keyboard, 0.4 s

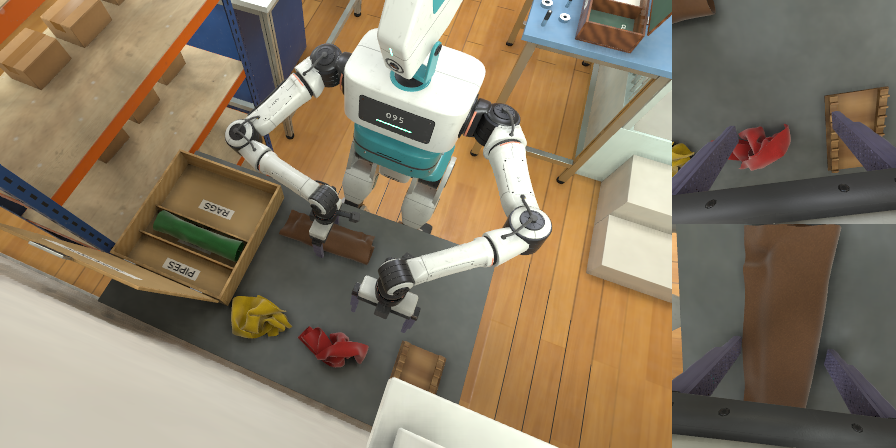R -49 1167 473, 0 100 0, -39 0 -92, 114. L 93 1045 199, -6 99 -12, 92 0 -39, 128. Base. Camera 1983, -2 91 41, 100 2 0

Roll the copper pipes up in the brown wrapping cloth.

R> x11
